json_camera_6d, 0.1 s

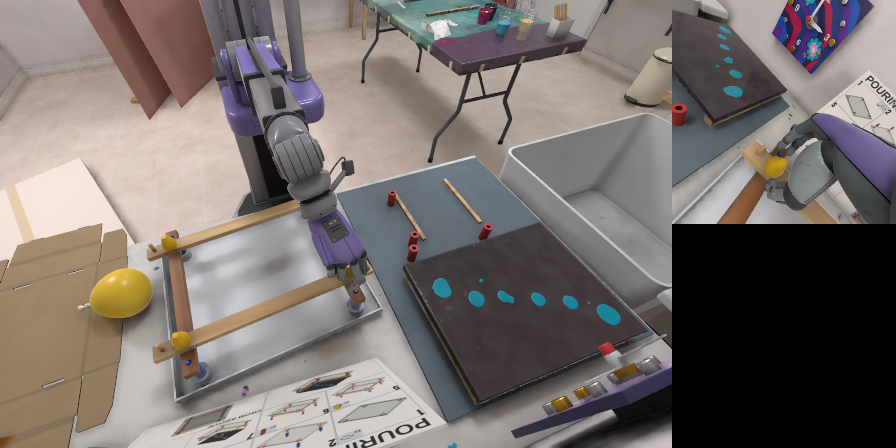R 23 84 609, 4 63 78, 56 63 -54, 42, tips 15 19 122, 24 76 122, 7 76 123, -9 32 78, -18 32 70. Base. Camera 639, -3 -64 -76
{"arm": {"position": [0.023, 0.084, 0.609], "rotation": [0.829, -0.456, 0.325, 0.558, 0.630, -0.540], "gripper": 0.042, "thumb": [0.015, 0.019, 0.122], "index": [0.024, 0.076, 0.122], "middle": [0.007, 0.076, 0.123], "ring": [-0.009, 0.032, 0.078], "little": [-0.018, 0.032, 0.070]}, "base": [0.000, 0.000, 0.000]}

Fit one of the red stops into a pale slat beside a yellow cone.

{"arm": {"position": [0.035, 0.070, 0.601], "rotation": [0.805, -0.478, 0.350, 0.592, 0.613, -0.524], "gripper": 0.042, "thumb": [0.015, 0.019, 0.122], "index": [0.024, 0.076, 0.122], "middle": [0.006, 0.076, 0.123], "ring": [-0.009, 0.031, 0.078], "little": [-0.018, 0.032, 0.070]}, "base": [0.000, 0.000, 0.000]}
